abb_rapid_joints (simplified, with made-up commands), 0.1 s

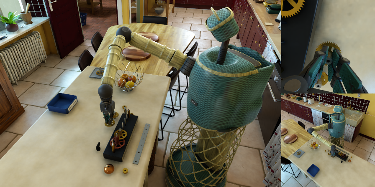R joints 121 44 51 109 107 68 8, 710 -215 76, 0 1 -100, 73 -68 0, 12. Torso joints 642. Base. Camera 990 737 1037, -38 -70 -61, -88 48 0
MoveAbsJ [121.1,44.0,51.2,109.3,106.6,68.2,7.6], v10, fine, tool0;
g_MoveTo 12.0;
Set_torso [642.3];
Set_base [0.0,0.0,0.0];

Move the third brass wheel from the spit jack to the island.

MoveAbsJ [120.1,43.9,50.6,109.5,105.4,66.9,8.1], v150, fine, tool0;
g_MoveTo 0.2;
